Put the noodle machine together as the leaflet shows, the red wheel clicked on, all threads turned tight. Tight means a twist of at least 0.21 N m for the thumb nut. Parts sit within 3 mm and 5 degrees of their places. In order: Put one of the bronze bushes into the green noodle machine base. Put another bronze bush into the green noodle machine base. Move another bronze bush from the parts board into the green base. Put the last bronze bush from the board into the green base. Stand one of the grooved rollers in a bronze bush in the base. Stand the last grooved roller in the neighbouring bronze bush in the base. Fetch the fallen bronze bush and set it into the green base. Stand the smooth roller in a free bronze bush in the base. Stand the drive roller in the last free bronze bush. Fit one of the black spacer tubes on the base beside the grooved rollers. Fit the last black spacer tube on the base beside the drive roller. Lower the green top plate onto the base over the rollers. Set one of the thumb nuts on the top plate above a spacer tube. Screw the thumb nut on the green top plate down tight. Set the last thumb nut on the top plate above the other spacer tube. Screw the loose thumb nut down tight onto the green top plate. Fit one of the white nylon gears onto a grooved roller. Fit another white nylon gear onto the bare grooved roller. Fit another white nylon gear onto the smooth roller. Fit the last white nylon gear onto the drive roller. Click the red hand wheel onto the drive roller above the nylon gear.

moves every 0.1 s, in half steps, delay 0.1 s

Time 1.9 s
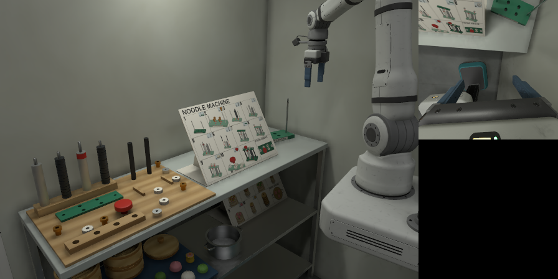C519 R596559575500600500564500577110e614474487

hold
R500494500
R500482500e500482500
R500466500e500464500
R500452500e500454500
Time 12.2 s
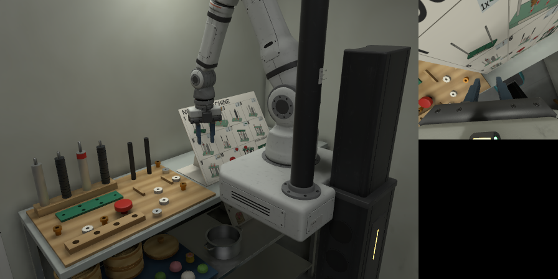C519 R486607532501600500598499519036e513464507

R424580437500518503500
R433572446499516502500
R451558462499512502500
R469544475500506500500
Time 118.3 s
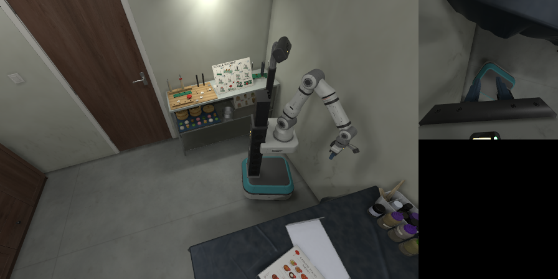C548 R680778435500600500419500441034e636665495

R500542500e500544500
R500540500e498542501
R500542500e500542500
R500544500e500542500
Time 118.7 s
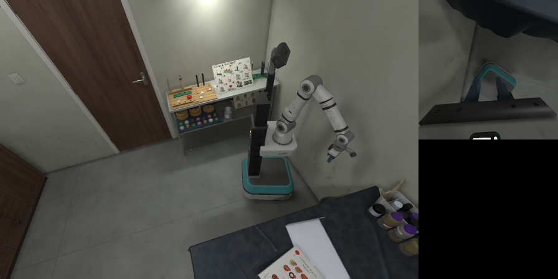C548 R680787435500600500419500441034e636674496

R500542500e500542500
R500542500e500542500
R500540500e498542501
R500542500e500542500
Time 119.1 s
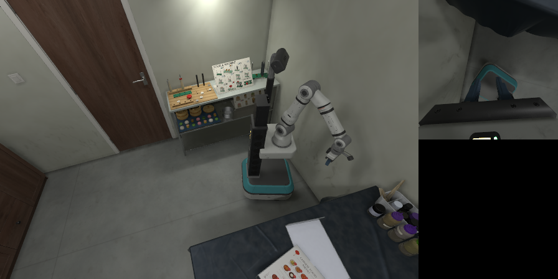C548 R680796435500600500419500441034e636683495

R500540500e498542501
R500544500e500542500
R500544500e500542500
R500542500e500542500
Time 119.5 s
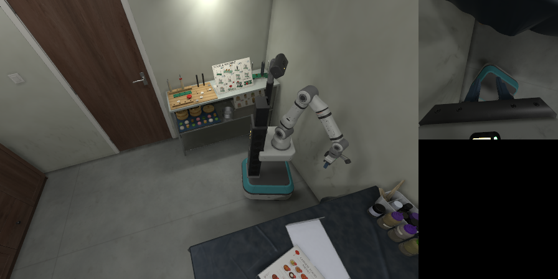C548 R680805435500600500419500441034e636692495

R500542500e500542500
R500540500e498542501
R500542500e498542501
R500542500e498542501
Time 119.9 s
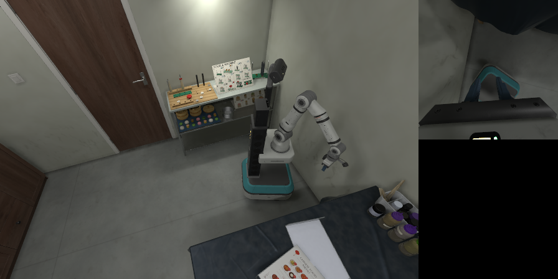C548 R680814435500600500419500441034e636701495

R500542500e500542500
R500540500e500542500
R500538500e499542503
R500534500e497542503
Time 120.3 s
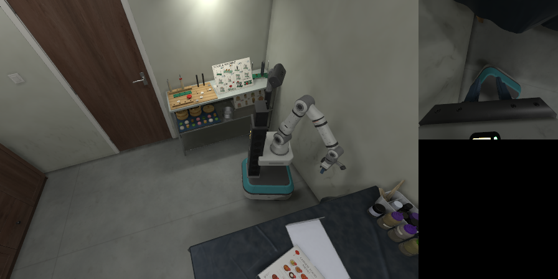C548 R680824435500600500419500441034e636710496

R500528500e496538506
R500522500e497528503
R498516501e498518501
R500510500
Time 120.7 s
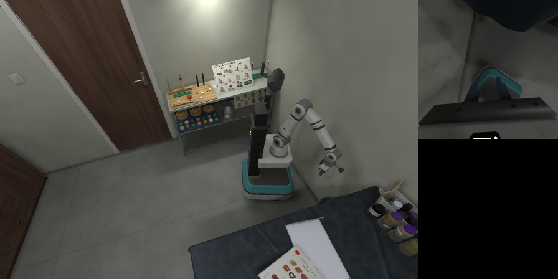C548 R680829435500600500419500441034e635716497

hold
R500502500
hold
hold
hold
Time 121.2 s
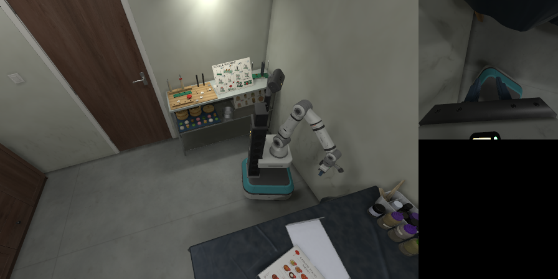C548 R680829435500600500419500441034e635716496

R500504500
R500512500e500512500
R500524500e498526501
R500536500e499538503
R500546500e502544499
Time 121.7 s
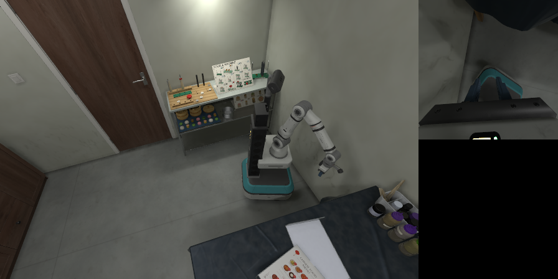C548 R680834435500600500419500441034e635721496

R500556500e504546494
R500550500e503544497
R500542500e500542500
R500540500e498542501
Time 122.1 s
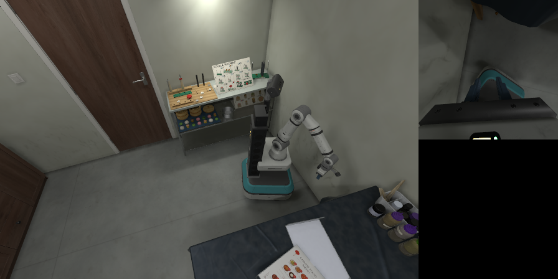C548 R680844435500600500419500441034e636730496

R500542500e500542500
R500544500e502542499
R500540500e500542500
R500540500e498542501
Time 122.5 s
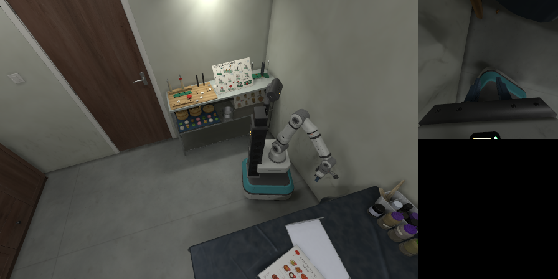C548 R680853435500600500419500441034e636739495

R500542500e500542500
R500542500e500542500
R500542500e500542500
R502540499e500542500
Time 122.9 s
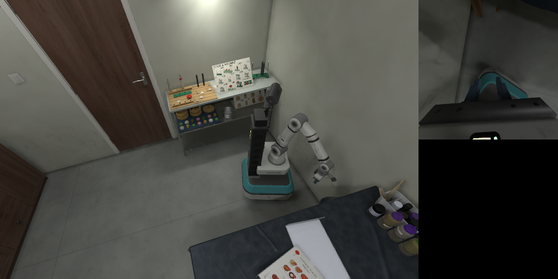C548 R680863435500600500419500441034e636748495

R500542500e500542500
R500538500e499542503
R500528500e494540507
R500516500e496526506
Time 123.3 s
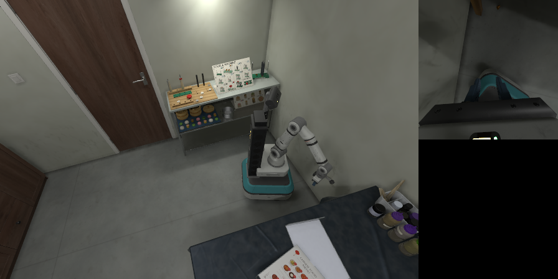C548 R680870435500600500419500441034e635757496

hold
hold
R498524496499494503500
R497550493499486503500
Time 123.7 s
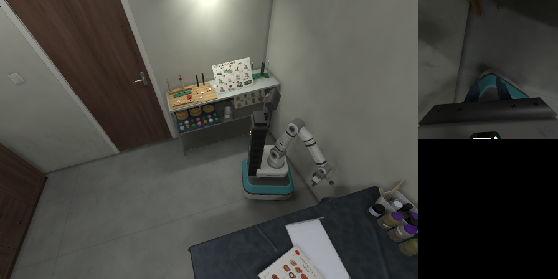C548 R680871435500600500419500441034e636758495

R495578489497478503500
R492596486496472506500
R490612483495466509500
R487618480494462511500
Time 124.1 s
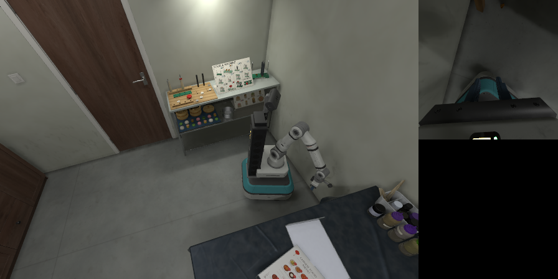C548 R679889432496600498431496428034e645763483

R483620477495460513500
R482620473494460516500
R478618470492460517500
R475616467493458518500
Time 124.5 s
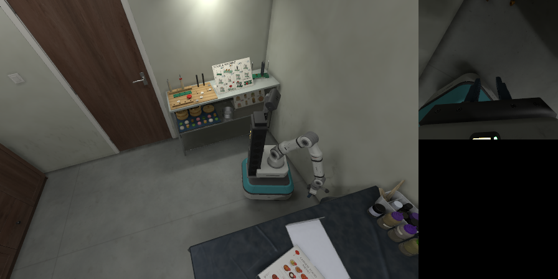C548 R674918426486599490459485410034e658776465

R471614465494458522500
R472614462494456527500
R474612457495454528500
R478610451496452530500
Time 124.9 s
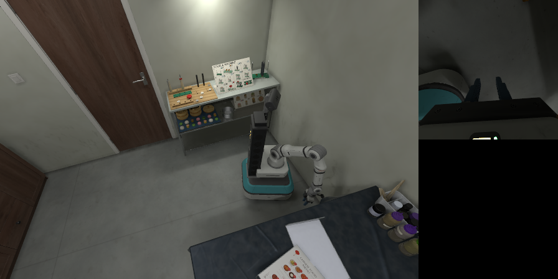C548 R669939420475595483489479403034e670796449

R490604437495452528500
R503598422494452527500
R520588410493452523500
R534578404489454520500
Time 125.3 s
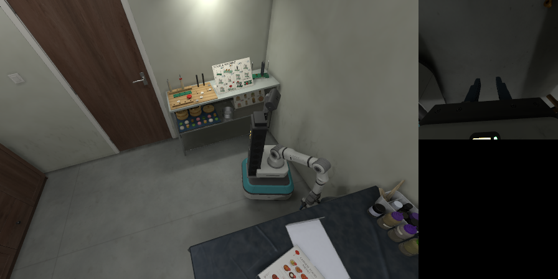C548 R667961407465589470527479406034e678820438

R547568398487456515500
R555562397486456513500
R564554397487456510500
R571550399487456510500
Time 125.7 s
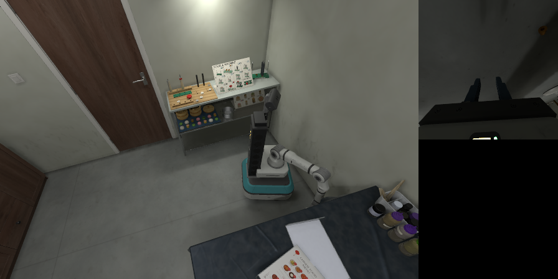C548 R679978384469581451561477424034e682840434

R576544399487458510500
R578538400488458512500
R577528403490460513500
R572522409491462515500
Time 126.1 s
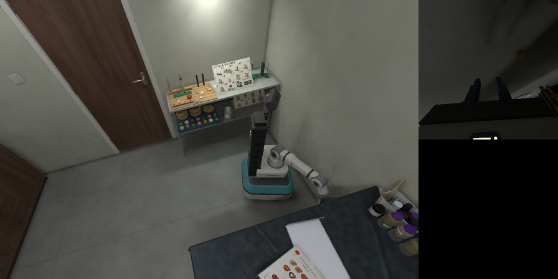C548 R692986367478576439580479444034e683858433

R563514420494468516500
R552508434497472517500
R540502447498478514500
R529500461500486511500
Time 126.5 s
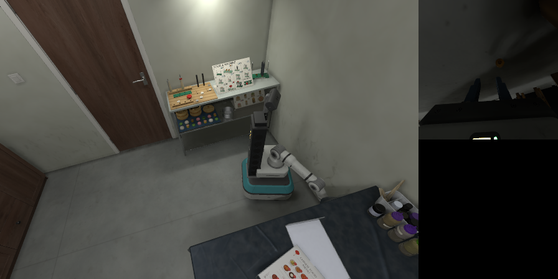C548 R705991351484572433593489466034e682872434

R516496478500492504500
hold
hold
hold
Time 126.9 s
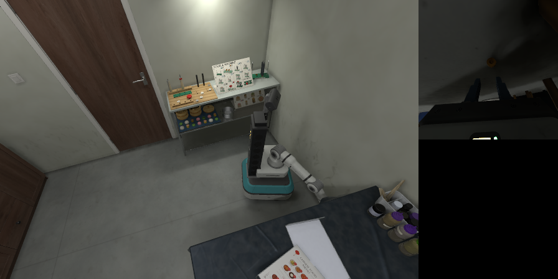C548 R707990348485572432595491469034e682874434

hold
R508508499498500501500
R514518498
R518526501498498501500
